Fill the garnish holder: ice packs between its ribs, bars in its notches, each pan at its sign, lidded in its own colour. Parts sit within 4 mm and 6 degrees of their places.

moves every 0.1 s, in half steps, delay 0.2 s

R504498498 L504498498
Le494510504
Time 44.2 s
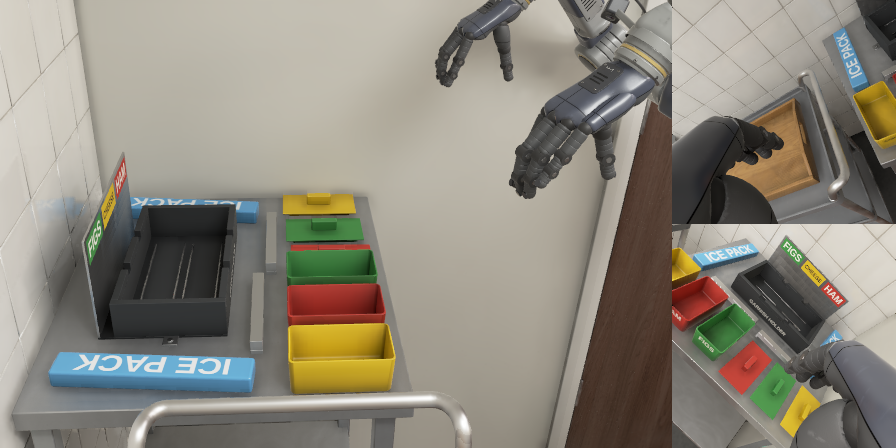C530 R568603560500600500404500473096t515488623i521606624m504606625r487607622l472604602e640602605 L573594442500600500596500527096t515512623i521394624m504394625r487393622l472396602e636583392

Le483524511
R502498498 L502500498e479530515
Le485522511
hold
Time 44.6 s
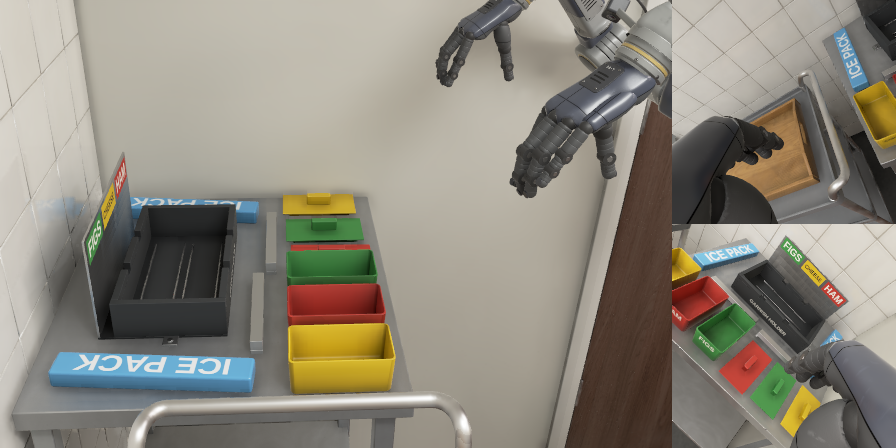C530 R569603560500600500404500473096t515488623i521606624m504606625r487607622l472604602e640602605 L573594441500600500596500527096t515512623i521394624m504394625r487393622l472396602e634586393

hold
hold
B502500500
B508499499
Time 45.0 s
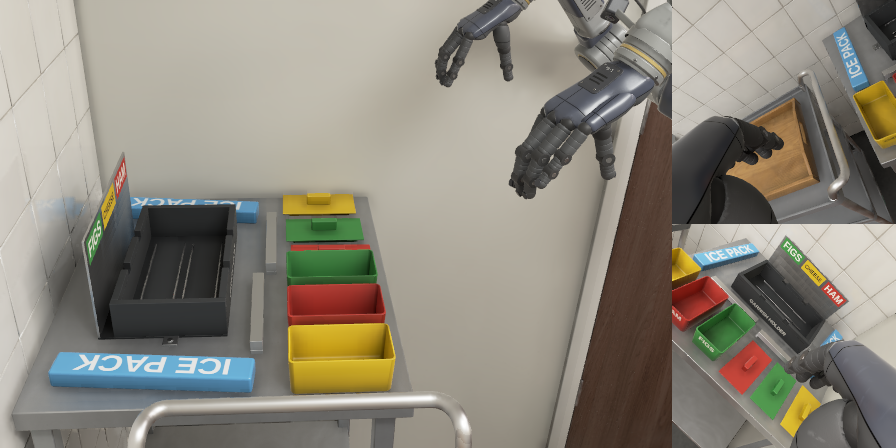C530 R568603560500600500404500473096t515488623i521606624m504606625r487607622l472604602e640602605 L573594441500600500596500527096t515512623i521394624m504394625r487393622l472396602e632588394

B516499498
B524498497
B531498497
B537497496
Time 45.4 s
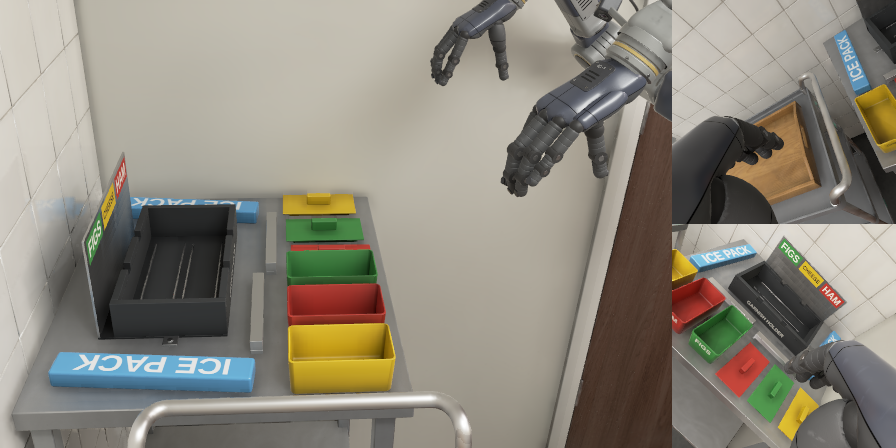C530 R565603560500600500404500473096t515488623i521606624m504606625r487607622l472604602e636602604 L569594441500600500596500527096t515512623i521394624m504394625r487393622l472396602e628588394

B543497495
B547497495
B550497494
B553496494
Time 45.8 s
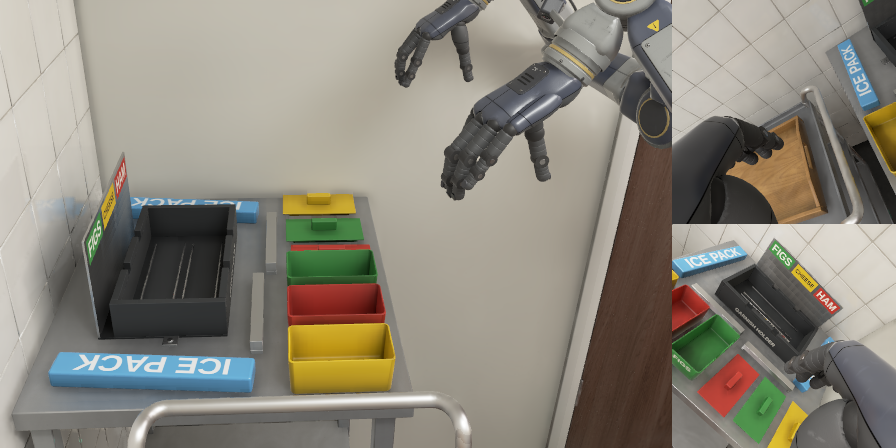C530 R548603558500600500403500475096t515488623i521606624m504606625r487607622l472604602e622602602 L550594439500600500597500525096t515512623i521394624m504394625r487393622l472396602e611588392

B555496494
B555496494
B553496494
B551496494
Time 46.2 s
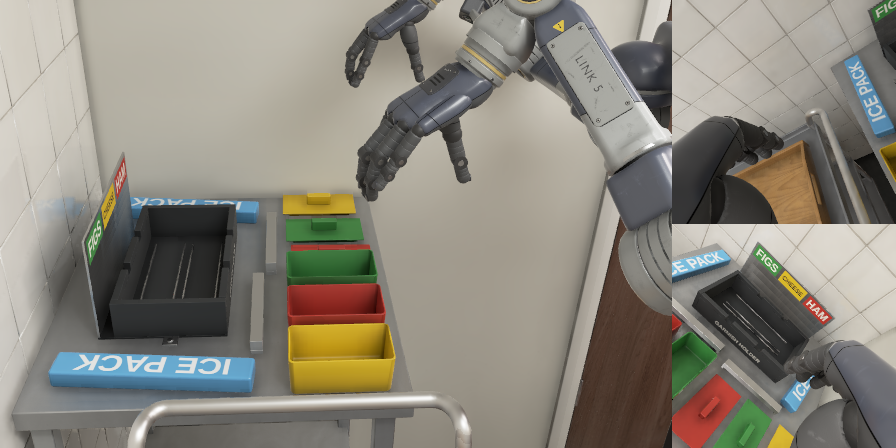C530 R525603556500600500403500477096t515488623i521606624m504606625r487607622l472604602e601602599 L526594437500600500597500523096t515512623i521394624m504394625r487393622l472396602e586588388

B548497495
B544497495
B539497495
B533498496
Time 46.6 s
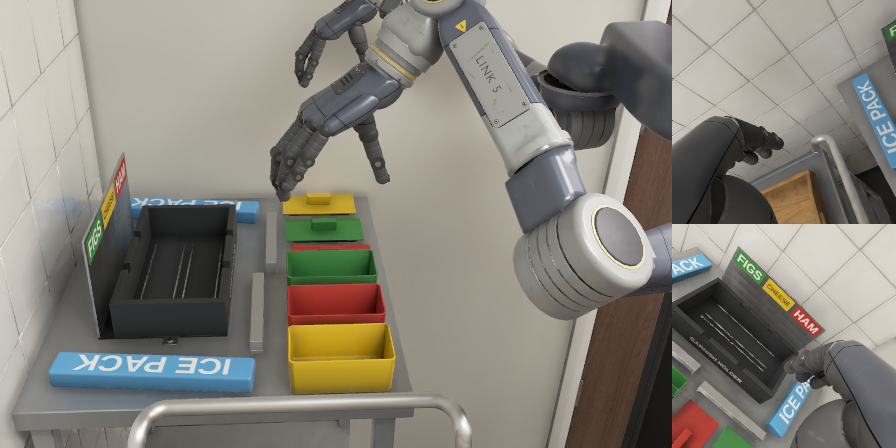C530 R504603555500600500402500478096t515488623i521606624m504606625r487607622l472604602e581602596 L503594436500600500598500522096t515512623i521394624m504394625r487393622l472396602e562588386

B526498497
B518498498
B510499499
hold
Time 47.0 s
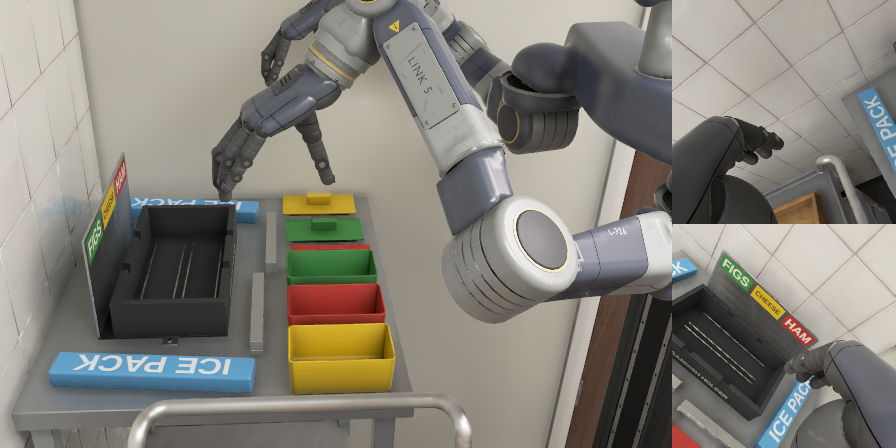C530 R491603554501600500402501479096t515488623i521606624m504606625r487607622l472604602e567602594 L488594435501600500598499521096t515512623i521394624m504394625r487393622l472396602e546588385

hold
hold
hold
hold
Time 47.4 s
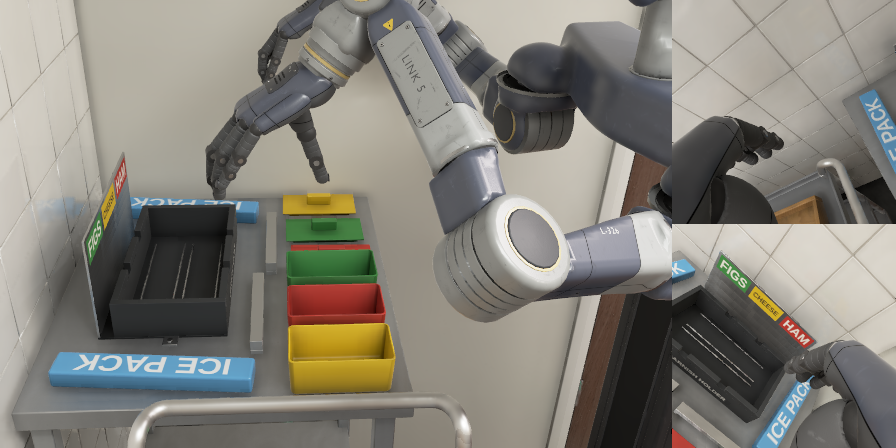C530 R491603554500600500402500479096t515488623i521606624m504606625r487607622l472604602e565602594 L488594436500600500598500520096t515512623i521394624m504394625r487393622l472396602e543588384

L500500498
R504498498i499500500m500490500r500497501
Ri497500500m500466493r500476499l501488505
Ri495500500m501445471r501442481l505457504
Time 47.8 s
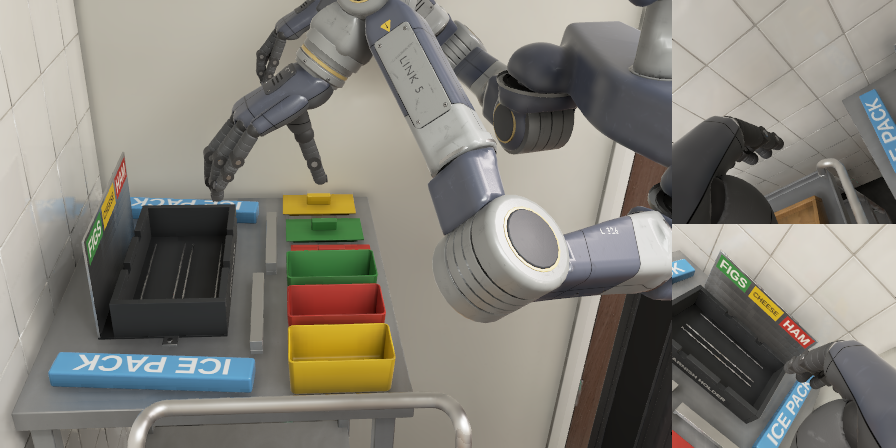C530 R490603554501600500402500479096t515488623i521606624m504606625r487607622l472604602e565602594 L487594435501600500598500521096t515512623i521394624m504394625r487393622l472396602e543588385

Ri495500500m502452457r502441455l507438480
Rm501475462r503464451l505451456
Rl503479459
Rm501498493
